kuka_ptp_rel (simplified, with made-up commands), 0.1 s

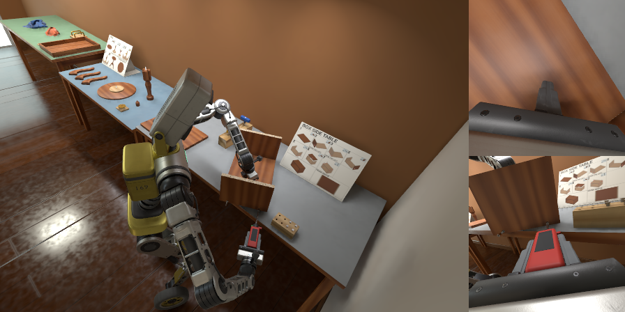R joints 24 67 -78 85 -156 -57 22, 378 -238 755, 50 87 1, 87 -50 3, 42. L joints 97 17 -125 96 -108 57 98, 482 74 773, 32 6 -95, 17 -99 0, 0. Torso joints 347. Base. Camera 18 -752 1780, 28 69 -66, 95 -30 9

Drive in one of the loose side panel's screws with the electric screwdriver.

R: GRIP(31.7)
